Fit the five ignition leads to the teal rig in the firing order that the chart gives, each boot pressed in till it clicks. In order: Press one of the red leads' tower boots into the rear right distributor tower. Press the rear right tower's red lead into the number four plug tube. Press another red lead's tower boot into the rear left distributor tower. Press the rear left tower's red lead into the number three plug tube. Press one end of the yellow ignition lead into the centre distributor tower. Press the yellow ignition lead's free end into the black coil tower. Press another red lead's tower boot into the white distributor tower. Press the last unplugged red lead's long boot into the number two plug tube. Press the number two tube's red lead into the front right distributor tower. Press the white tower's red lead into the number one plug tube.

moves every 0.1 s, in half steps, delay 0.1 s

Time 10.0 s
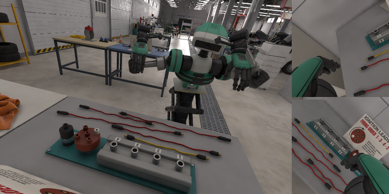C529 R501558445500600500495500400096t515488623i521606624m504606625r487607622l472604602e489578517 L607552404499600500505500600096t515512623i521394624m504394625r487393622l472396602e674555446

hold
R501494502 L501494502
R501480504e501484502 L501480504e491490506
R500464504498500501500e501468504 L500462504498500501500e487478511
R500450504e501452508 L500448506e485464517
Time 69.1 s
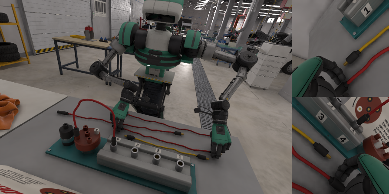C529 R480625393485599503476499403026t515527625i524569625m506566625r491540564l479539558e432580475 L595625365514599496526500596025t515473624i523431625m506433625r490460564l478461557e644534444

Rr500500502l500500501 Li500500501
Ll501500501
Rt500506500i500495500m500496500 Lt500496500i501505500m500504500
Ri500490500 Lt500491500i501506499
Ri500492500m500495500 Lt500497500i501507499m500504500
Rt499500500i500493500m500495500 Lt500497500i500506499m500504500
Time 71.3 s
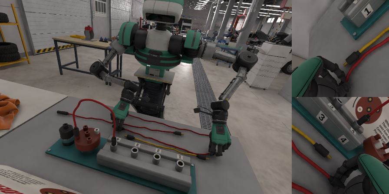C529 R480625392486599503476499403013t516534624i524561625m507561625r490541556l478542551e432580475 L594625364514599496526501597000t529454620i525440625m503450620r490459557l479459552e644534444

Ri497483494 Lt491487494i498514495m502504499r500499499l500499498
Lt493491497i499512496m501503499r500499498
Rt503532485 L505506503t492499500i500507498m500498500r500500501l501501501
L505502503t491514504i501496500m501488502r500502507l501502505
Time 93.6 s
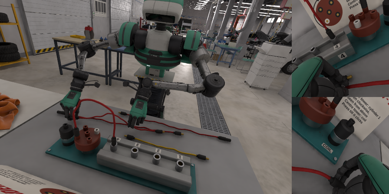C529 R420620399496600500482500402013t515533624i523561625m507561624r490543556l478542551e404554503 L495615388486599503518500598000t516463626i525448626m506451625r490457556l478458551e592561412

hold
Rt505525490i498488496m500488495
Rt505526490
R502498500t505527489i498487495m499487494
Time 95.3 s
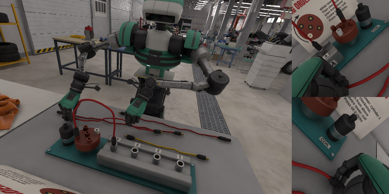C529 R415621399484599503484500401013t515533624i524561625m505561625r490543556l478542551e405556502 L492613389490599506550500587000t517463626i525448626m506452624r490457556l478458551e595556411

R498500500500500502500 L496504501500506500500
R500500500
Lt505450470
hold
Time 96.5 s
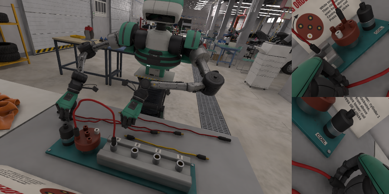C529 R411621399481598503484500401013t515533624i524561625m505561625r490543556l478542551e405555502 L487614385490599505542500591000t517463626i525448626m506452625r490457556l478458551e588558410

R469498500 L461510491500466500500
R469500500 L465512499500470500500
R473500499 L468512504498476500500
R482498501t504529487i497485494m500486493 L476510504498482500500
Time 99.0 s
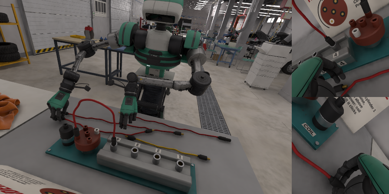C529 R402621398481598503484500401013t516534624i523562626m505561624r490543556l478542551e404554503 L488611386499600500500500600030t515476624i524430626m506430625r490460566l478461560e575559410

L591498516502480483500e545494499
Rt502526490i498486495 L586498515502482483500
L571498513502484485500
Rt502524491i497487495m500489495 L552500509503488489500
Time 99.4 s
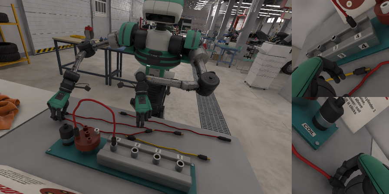C529 R402621398481598503484500401013t515533624i524561626m505561625r490543556l478542551e404554503 L507611389509600501487500599030t515476624i524430626m506430625r490460566l478461560e585559410

Ri497488495 L530500505502494493500
Rt502523491 L513500503501498496500
hold
Rt502525490i499487496
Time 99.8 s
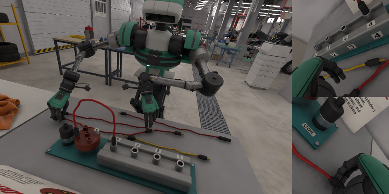C529 R402621398481598503484500401013t515533624i523561625m506561625r490543556l478542551e404554503 L515611390514599503482500598030t515476624i524430626m506430625r490460566l478461560e589559410

Rt503527489i499486495m500488494
R496498501t503528488i498485495m500487494 L500498498
R488498503t502527489 L495498497
R477498508i497486495m499488494 L489498497
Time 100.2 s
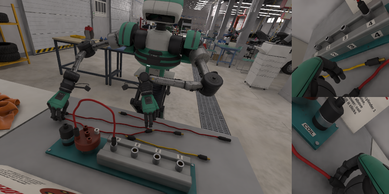C529 R402621398481598503484500401013t515534624i524561625m507561625r490543556l478542551e404553503 L515611390515599503482500598030t515476624i524430626m506430625r490460566l478461560e588559410

R466500511 L483500496
R458500513t502525490i498487495m499488495 L478500495
R455500511 L476498494
R462500512 L480498493
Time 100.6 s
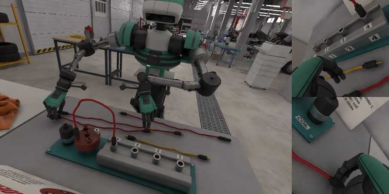C529 R395621400481598503484500401013t515533624i523561625m507561625r490543556l478542551e403552504 L512611389515599503482500598030t515476624i524430626m506430625r490460566l478461560e585559410

R471498509 L486500495
R483498504 L493500498
Ri498488496m499489495
hold
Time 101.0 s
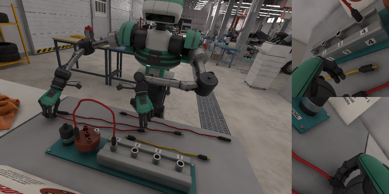C529 R389621402481598503484500401013t515533624i523561625m507561625r490543556l478542551e403550506 L508611388515599503482500598030t515476624i524430626m506430625r490460566l478461560e582559410

Rt503524491
hold
L499504502500502500500
L498512507500504500500
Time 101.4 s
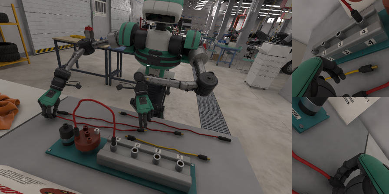C529 R389621402481598503484500401013t515533624i523561626m507561625r490543556l478542551e403550506 L508611388515599503482500598030t515476624i524430626m506430625r490460566l478461560e582559410

L497524511500510500500
L496538516500516500500
L496544516500516500500e505508505
L497542513500512500500e503506505
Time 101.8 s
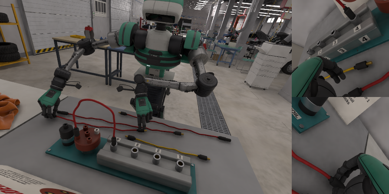C529 R389621402481598503484500401013t515533624i523561626m507561625r490543556l478542551e403550506 L507615390515599502488500599030t515476624i524430626m506430625r490460566l478461560e583561411

L500536506e503508505
L503532503
R500500502 L502526501
L502518500
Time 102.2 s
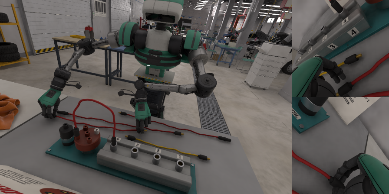C529 R389621402481598503484500401013t515533624i523561626m507561625r490543556l478542551e403550506 L507624392515599501494500600030t515476624i524430626m506430625r490460566l478461560e583563412

L502510500
hold
hold
hold
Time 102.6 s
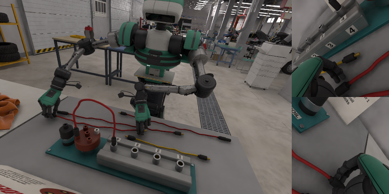C529 R389621402481598503484500401013t515533624i523561626m507561625r490543556l478542551e403550506 L507625392515599501494500600030t514476624i524430626m506430625r490460566l478461560e583563412

L502504501t501495500i500507499m500505500
L502502501498500500500t501490500i500512499m500511500
Lt501496500i499503500m500501500
Lt502483495i498508498m500507497r500499498l501500498
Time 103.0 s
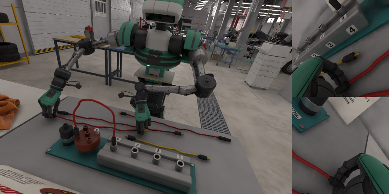C529 R389621402481598503484500401013t515533624i523561626m507561625r490543556l478542551e403550506 L508625392515599501494500600017t515470624i524438625m506437625r490460566l478461560e583564412

Lt504469486i497515494m499513493r500500497
Lt505460479i497521491m499519491r500500497l501500497
Lm499518491r500500497
Li497523491m499519491r500500497l500500498
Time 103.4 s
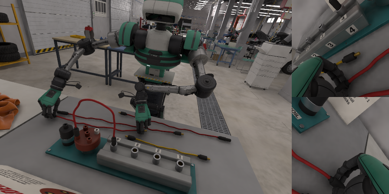C529 R389621402481598503484500401013t515533624i523561626m507561625r490543556l478542551e403550506 L508625392515599501494500600012t516465623i523438625m507438624r490460563l479461557e583564412

Lr500500497l500500498
Lr500500497l500500498
L500498500t505462479l501499498
R502496500499500496500 L500494500501502504500r500499497l500499498
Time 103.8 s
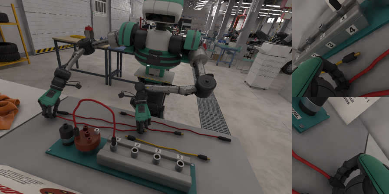C529 R389621402481598503484500401013t515533624i523561626m507561625r490543556l478542551e403550506 L508625392515599501494500600012t516466623i522439625m508439624r490460559l479461554e583564412

R504490499498500490500 L500488500500504508500
R506482500497498482500 L498480500498506517500l500499498
R509478502498498476500 L498472500498508525500
R511472501496498468500 L498464500500508533500i498521490r499499499
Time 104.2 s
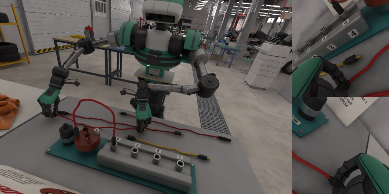C529 R390619402490599502484500401013t515533624i523561626m507561625r490543556l478542551e402549506 L507623392506600500497500600012t516466623i522439625m508439624r490459557l479459552e587563412

R513468501495498464500 L496458499501510537500
R512466499494500462500t503525490i499487495m498488494 L494458500499510537500e562482509
R512470499494500462500t502523491i499488496m498489495 L494458500499510535500i497521491r500498499l500499499
R510470498493504465500t502524491m499489495 L493458496501506535500
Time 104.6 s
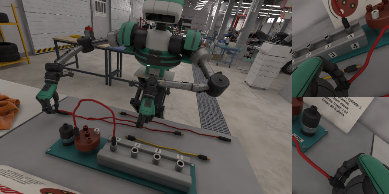C529 R393613402515599498485500401013t515533624i524561626m506561625r490543556l478542551e402547508 L505614392481598501503500600011t516466623i523439625m509439624r490458556l478459551e599561414

R509472496493510465500t503525490 L490458492502502532500
R509476494494516467500 L485460491502498531500
R506480492492520469500 L483460490499494527500
R506480490492524469500 L482460486499490527500
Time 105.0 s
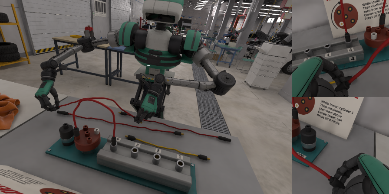C529 R396608401537592491477500403013t515534624i524561626m506561625r490543556l478542551e402547508 L501605391460591502504500600011t516466623i523439625m509439624r490457556l478458551e607559416

R506480490491524471500 L480460487501490527500
R506480492491524471500 L480462487501490527500
R508482492489522472500e497488513 L480462485499490527500e500502500
R506482492489522474500e497488513 L476466479496488526500e493506498
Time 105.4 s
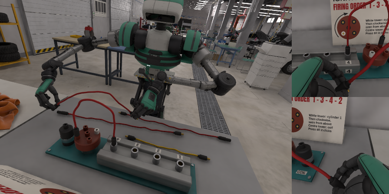C529 R398603398553582477460499408013t515534624i524561626m506561625r490543556l478542551e402546511 L497597387443582498497500600012t516466623i523439625m509439624r490457556l478458551e609559417

R504484493488520476500 L471472474494484526500e481514499
R507486494489518480500 L465476468494478526500t506461478m496519490
R505488495489516482500 L460480463495476528500
R505488495490514484500 L457484459492474527500
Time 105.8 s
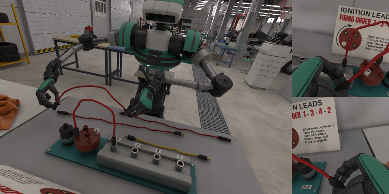C529 R399600396560570462448499415013t515534624i524561626m506561625r490543556l478542551e401544514 L490591381430570488484501599011t516466623i522439625m503440624r490457556l478458551e605562417

R507488494490514484500 L456486458492474527500m504513494
R507490494490514484500 L454488456492472527500
R505490495490514486500 L451492455492470525500e428526500
R505492497491512488500 L444498450492468518500t501461478i498523490m500513493
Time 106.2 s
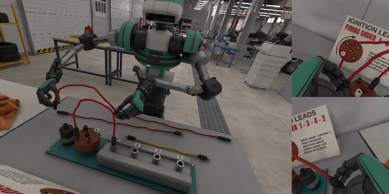C529 R400597394563560451439499421013t515534624i524561626m506561625r490543556l478542551e401544516 L480587371422555471465500594011t519466623i523438625m505441623r490457556l478458551e594569418

R503490497493510489500 L439502446493468514500t500462479i498522490
R503494497494506491500 L439508447495470512500t500463480i496520491m500514493
R501494498495504495500 L446510452494472508500t502464481i493517493
R502498500497504497500 L460508465495478505500
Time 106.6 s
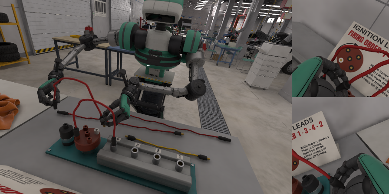C529 R401595393564553444434500425013t515534624i524561626m506561625r490543556l478542551e402545517 L467588360425546452446499584011t515466623i527440625m506438624r490457556l478458551e575573418

R502496500 L474504478497486503500t504466482e449490503
L489502488
L497500497500498500500t505466483
hold
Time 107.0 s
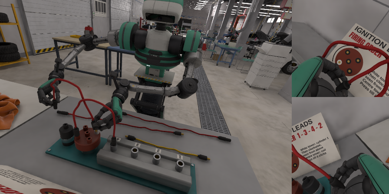C529 R401595393564552443433500426013t515534624i524561626m506561625r490543556l478542551e402545517 L463589355429543445439500579011t515465623i526440625m506438624r490457556l478458551e563572419

hold
L493504496505500495500
Rt502524490i498488495 L483512490508500490500
L476516488509500487500
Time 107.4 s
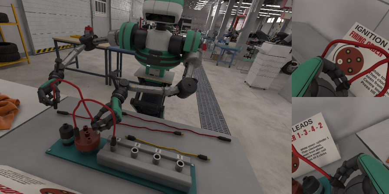C529 R401595393564552443433500426013t515534624i524561626m506561625r490543556l478542551e402545517 L462590354430546446439500579011t515466623i526439625m506438624r490457556l478458551e562571419

L478518487510500489500
Rt502526489i498486495m500488495 L485514489506500492500
Rt503527489 L490510494
Rt503528488i498485495m499487494 L493508496i495519492
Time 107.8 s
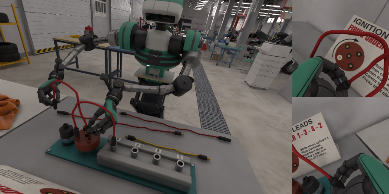C529 R401595393564552443433500426013t515534624i524561625m506561625r490543556l478542551e402545517 L458594352433553448439500579011t515466623i526439625m506438624r490457556l478458551e556569420

L492506494
Rt503527489i497486495 L492506494
L492506494t505465482
Rt503526489i497487495m500488495 L492506494e491490498
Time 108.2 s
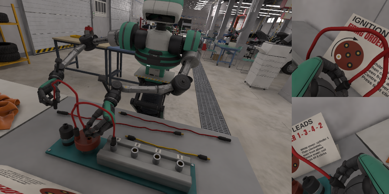C529 R401595393564552443433500426013t515534624i524561625m505561625r490543556l478542551e402545517 L456595351433553448439500579011t515466623i525439625m506439624r490457556l478458551e553568420

L493506496t505464481i496520491m499517492e492488494
L496506499e497492497
Rt503525490 L498506500
L502506501497500505500
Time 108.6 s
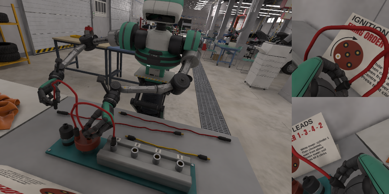C529 R401595393564552443433500426013t515534624i524561625m506561625r490543556l478542551e402545517 L456596350433553448439500579011t516466623i526440625m507438624r490457556l478458551e552567420

L507508504496500507500
L510508506494500508500
Rm500489495 L510506506494500508500t506465482
L511506503494500508500
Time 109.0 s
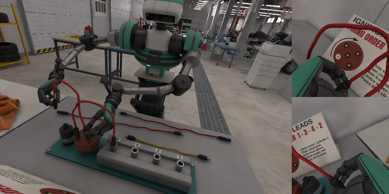C529 R401595393564552443433500426013t515534624i524561625m506561625r490543556l478542551e402545517 L457596351431548446439500579011t516465623i527440625m507438624r490457556l478458551e554568420

L511506503496500507500
L507508502497500505500
L504508501t505466483m498516492
L502510500
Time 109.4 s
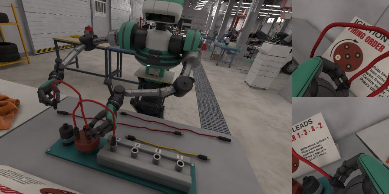C529 R401595393564552443433500426013t515534624i524561625m507561625r490543556l478542551e402545517 L458597351428543445439500579011t517466623i527440625m507439625r490457556l478458551e557570420

L502512500
hold
hold
L502510500502504500500
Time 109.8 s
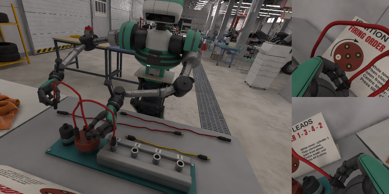C529 R401595393564552443433500426013t515534624i524561625m507561625r490543556l478542551e402545517 L458597351428543445439500579011t517466623i527439625m505439624r490457556l478458551e557570421

L502514500502508500500
L502518500502510500500
L502520500t503465482i493521490
L500522500501494498500
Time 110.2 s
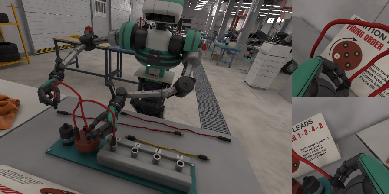C529 R401595393564552443433500426013t515534624i524561625m507561625r490543556l478542551e402545517 L458598351426543449443500582011t519465623i527439625m505440624r490457556l478458551e559571420

L497524503501480498500t502465481i495524489m500516491
L496524507502474500500t501464480m500517491e452494514
L496524507504478499500t500464480i502524490e459490510
L496524501504498499500t500464479i505523491
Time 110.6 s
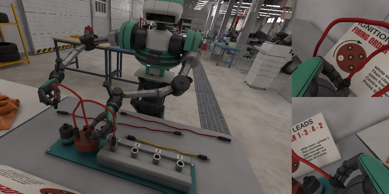C529 R401595394564552443433500426013t515534624i524561625m507561625r490543556l478542551e402545517 L458599351433542439433501574010t521464623i516438625m503440624r490457556l478458551e554570422

L500520498504518499500
L501514496504518499500t498464480
hold
L495510495502502500500m503513494
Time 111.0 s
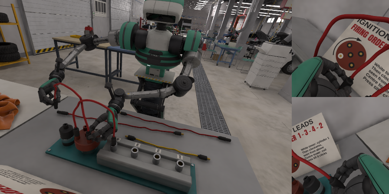C529 R402595394564552443433500426013t515534624i524561625m507561625r490543556l478542551e402545517 L459601352429543444438500579008t525463622i528437626m502442622r490457556l478458551e556570421

hold
L493508496t498472487i494518493m501510495
L492502494t497490497i497506499m499504499
L493496496t499501500i500499500m498500500
